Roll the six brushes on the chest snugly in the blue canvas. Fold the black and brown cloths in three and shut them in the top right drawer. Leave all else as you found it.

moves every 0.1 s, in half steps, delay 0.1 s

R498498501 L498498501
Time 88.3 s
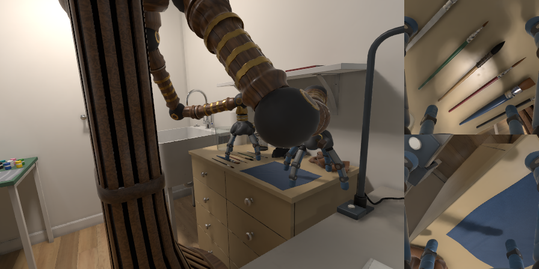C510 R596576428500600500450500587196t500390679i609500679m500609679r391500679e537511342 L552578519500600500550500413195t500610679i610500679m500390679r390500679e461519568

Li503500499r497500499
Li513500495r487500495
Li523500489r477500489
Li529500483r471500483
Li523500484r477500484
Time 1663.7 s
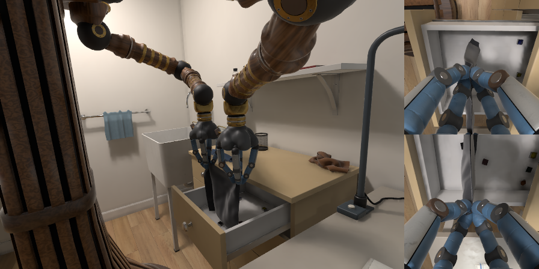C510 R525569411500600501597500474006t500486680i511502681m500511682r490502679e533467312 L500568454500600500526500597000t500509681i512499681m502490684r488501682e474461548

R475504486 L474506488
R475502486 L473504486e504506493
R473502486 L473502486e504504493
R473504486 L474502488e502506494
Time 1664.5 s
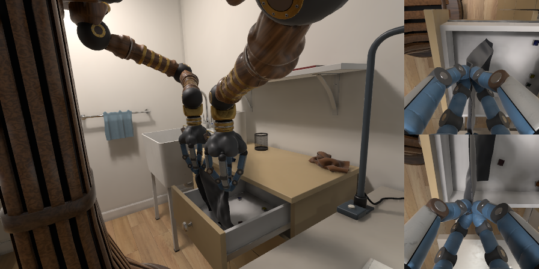C510 R515571405500600501596500474006t500486680i511502681m500511682r490502679e528468307 L490570448500600500526500596000t500509681i512499681m502490684r488501682e474466544

R477510487497500503500 L474510488497500503500
R477510487 L476512489499500504500
R478512489499500504500 L478512489499500504500
R480514490496500505500 L480514490496500505500
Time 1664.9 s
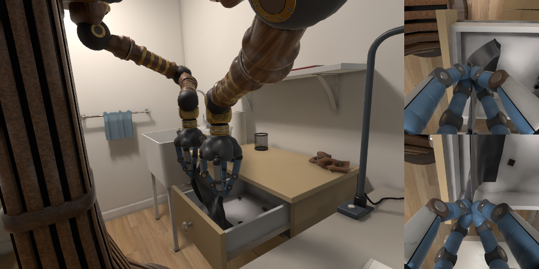C510 R510574403498600499596502474006t500486680i511502681m500511682r490502679e526470306 L485573446498600499526501597000t500509681i512499681m502490684r488501682e474469543

R482514491496500505500e506502508 L482514491496500505500
R483514493496500505500 L483514493496500505500
R485514494496500505500 L485514495496500505500
R487512494496500505500 L487512496496500505500
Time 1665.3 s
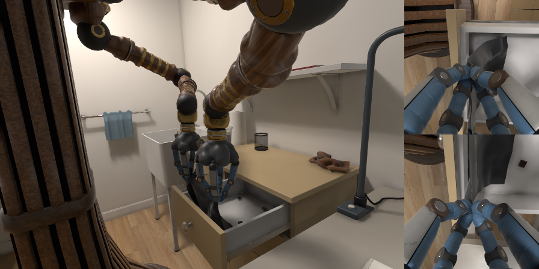C510 R506577400493600496596506474006t500486680i511502681m500511682r490502679e526471307 L482577443493600496526505596000t500509681i512499681m502490684r488501682e472472543

R489510495 L489512495497500503500
R490510497499500504500 L490510497497500503500
R492508498497500503500 L492508498
R494506498 L494506500499500502500
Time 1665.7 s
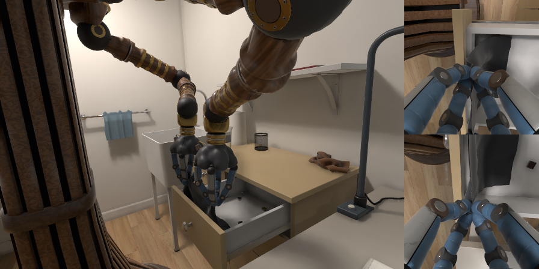C510 R505580399490599495596508474006t500486680i511502681m500511682r490502679e526472308 L480579442491599494526508596000t500509681i512499681m502490684r488501682e471474543

R494506498499500502500 L494506500499500502500
hold
hold
hold
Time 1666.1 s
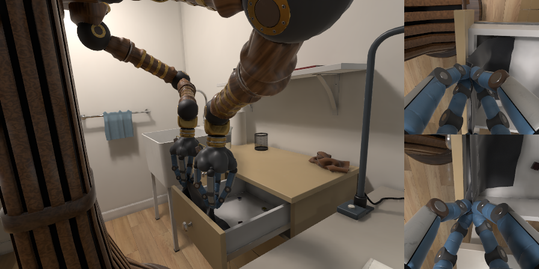C510 R504581399489599494596509474006t500486680i511502681m500511682r490502679e526472308 L479580442490599494526508596000t500509681i512499681m502490684r488501682e471475543

hold
R499500502 L499502502
R501504502 L501504502
R501506502 L501506502
R501508504501500498500 L501506504e502496499
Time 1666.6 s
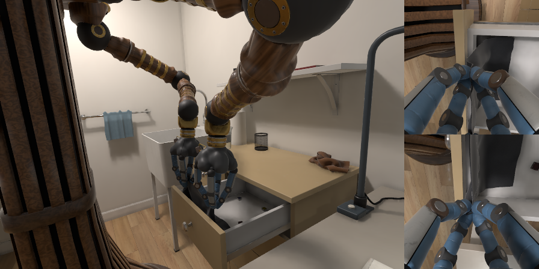C510 R505582399489599494596509474006t500486680i511502681m500511682r490502679e526473308 L480581442490599494526508596000t500509681i512499681m502490684r488501682e471475542

R503510505 L503510505501500498500
R507510506 L505512506
R508512507501500498500 L506514508
R508514509 L508514509501500498500
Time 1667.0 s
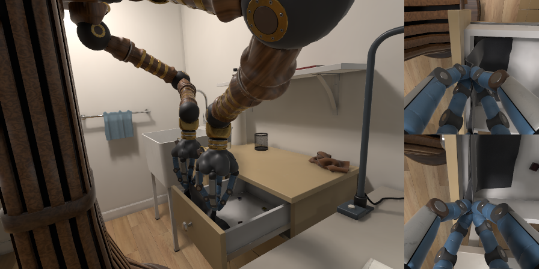C510 R506584400490599495596508474006t500486680i511502681m500511682r490502679e526474309 L481583443490599495526508596000t500509681i512499681m502490684r488501682e471475542

R510516509501500496500 L510514509501500496500
R512516508 L512516510
R512516508501500496500 L514516510501500496500
R514514508501500496500 L514516510503500497500
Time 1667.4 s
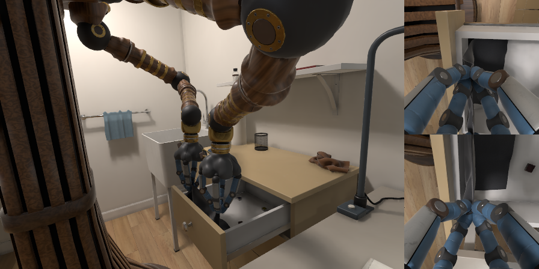C510 R509588402492600495596507474006t500486680i511502681m500511682r490502679e526477311 L484587445492600495526507596000t500509681i512499681m502490684r488501682e471476542

R514514508501500496500 L514516510
R514514510503500497500 L514514510501498496500
R516516511503500497500 L514514510
R516514511501500496500 L516514511501500496500
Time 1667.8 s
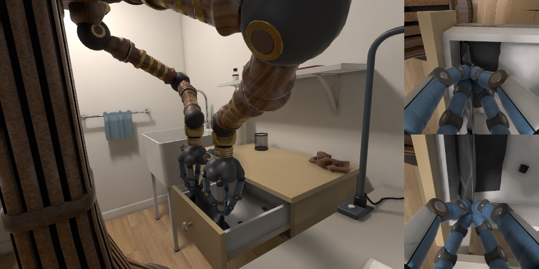C510 R513592405494600497596505474006t500486680i511502681m500511682r490502679e526479313 L488591448494600497526505597000t500509681i512499681m502490684r488501682e470477542

R516514511501500496500e507504512 L518514511503500497500
R516514509501500496500e507504512 L516514511503500497500
R518512511501500496500e507506512 L518514511503500497500
R519512512502500494500 L518512511501500496500
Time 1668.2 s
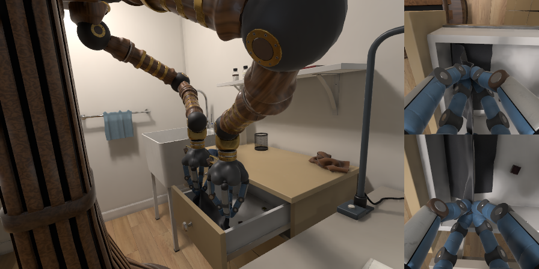C510 R517595407496600498596503474006t500486680i511502681m500511682r490502679e527480315 L492594450496600499526502597000t500509681i512499681m502490684r488501682e471477540

R519512512502500494500 L519512512501500496500
R517512513 L519512514503500497500
R517512513501500496500 L518512511503500497500
R518512511502500494500 L519512512504500495500
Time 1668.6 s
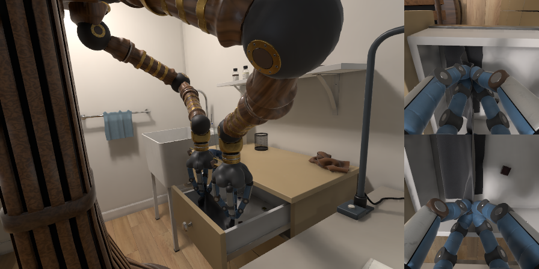C510 R521598410499600499597501474006t500486680i511502681m500511682r490502679e528482318 L497597452498600500526500597000t500509681i512499681m502490684r488501682e471478540

R518512511 L518514511e506498493
R516512511501500496500 L514514510501500496500
R512514510501500496500 L512514508501500496500
R510516507502500494500 L508514507503500497500
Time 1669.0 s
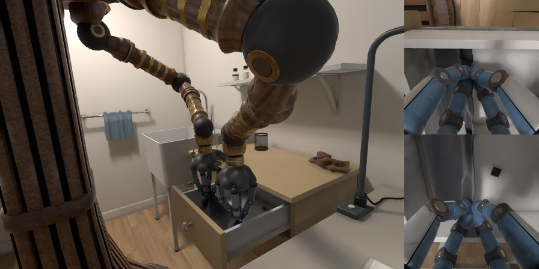C510 R525601412501600499597499474006t500486680i511502681m500511682r490502679e528484320 L501601455501600502526498597000t500509681i512499681m502490684r488501682e472478538

R507514506 L507516506503500497500
R503514505501500496500 L503516503503500497500
R501514502502500494500 L502514501503500497500
R499514502 L502514501503500497500
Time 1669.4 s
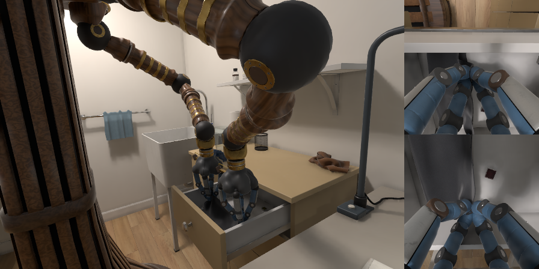C510 R527605413504600500596496474006t500486680i511502681m500511682r490502679e527487321 L503604455502600504526495596000t500509681i512499681m502490684r488501682e472480536

R499512504499500496500 L501512502503500497500
R499510504e504506509 L500510500
R498508501501500498500e502502507 L500508500502500499500
R498506499501500498500e499502504 L500506500
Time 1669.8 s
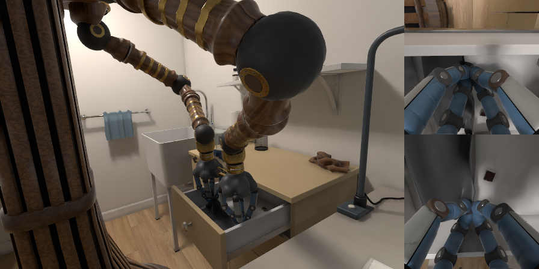C510 R528608414507600500596494474006t500486680i511502681m500511682r490502679e526488322 L503607456504600506526493596000t500509681i512499681m502490684r488501682e472481534

Re499502502 L498502499
hold
R498498501
hold
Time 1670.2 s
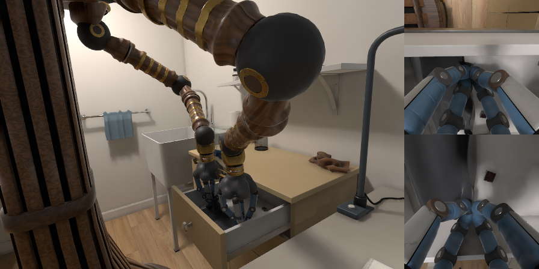C510 R528608414507600501596493474006t500486680i511502681m500511682r490502679e526488322 L503608456504600507526492596000t500509681i512499681m502490684r488501682e472482534

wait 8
R498500501501500498500 L498502499501500498500
R498504501 L496506499
R494506498501500498500 L495508496501500498500
R492508498 L495508494
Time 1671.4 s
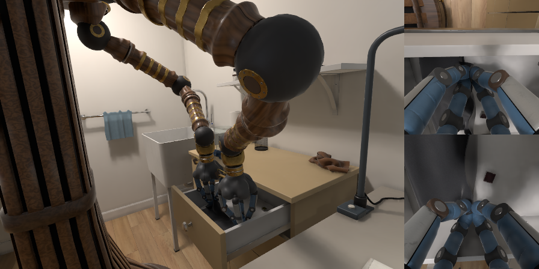C510 R527609414508600501596492474006t500486680i511502681m500511682r490502679e525489322 L503609455505600507526492596000t500509681i512499681m502490684r488501682e472483533

R490506497 L493506494
R488504497 L491504495
R485500495 L487502496
R483500493499500502500 L483500493499500502500
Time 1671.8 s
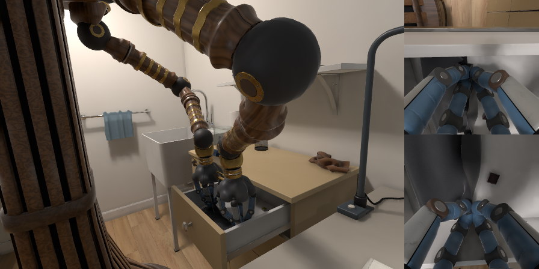C510 R525611413508600501596492474006t500486680i511502681m500511682r490502679e524490321 L502611454505600507526492596000t500509681i512499681m502490684r488501682e472484532

R482500491499500504500 L481500492497500503500
R482500491497500503500 L480500490497500503500
R482500491497500503500 L482500491499500504500
R481500492497500503500 L484500491499500504500
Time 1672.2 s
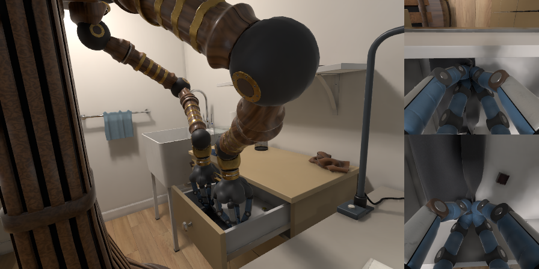C510 R522611411506600500596494474006t500486680i511502681m500511682r490502679e523490320 L498611452502600506526494596000t500509681i512499681m502490684r488501682e471485532

R484498491497500503500 L483500493497500503500
R483498493498500506500e508496502 L481500492497500503500e500498500
R483500493498500506500e507496504 L483500493496500505500
R483500493496500505500e505498504 L483500493496500505500
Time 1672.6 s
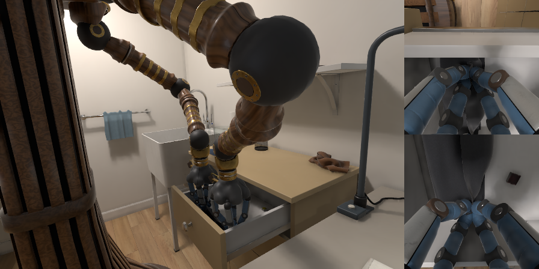C510 R519611409503600498597497474006t500486680i511502681m500511682r490502679e524489320 L495611450500600504526496596000t500509681i512499681m502490684r488501682e471485532

R484500491493500508500e508498509 L483500493495500509500
R485500494492500512500e513496514 L483500493494500513500
R487500494492500512500e514498515 L487500494492500512500
R487500494492500512500e513498514 L487500494492500512500
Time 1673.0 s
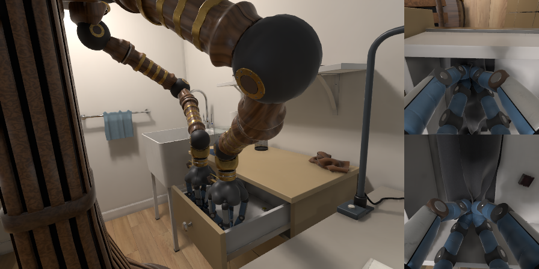C510 R515612407495600493597504474006t500486680i511502681m500511682r490502679e526489322 L491611448491600499526503596000t500509681i512499681m502490684r488501682e470486532

R489500495495500511500e511498514 L489500495493500510500
R490498497495500509500 L491498495495500509500
R492498498496502507500 L493500496496500507500
R494500498 L495500496496500505500
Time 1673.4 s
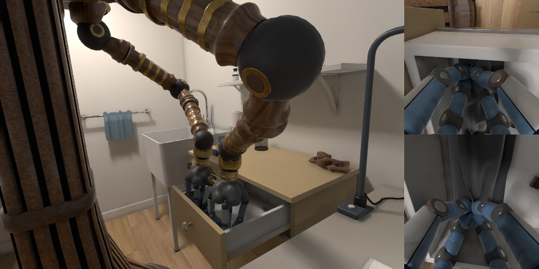C510 R513612406487599489596509473006t500486680i511502681m500511682r490502679e527489324 L489611447484599495526509596000t500509681i512499681m502490684r488501682e470487533

R496500499498500501500
L498498501
hold
hold
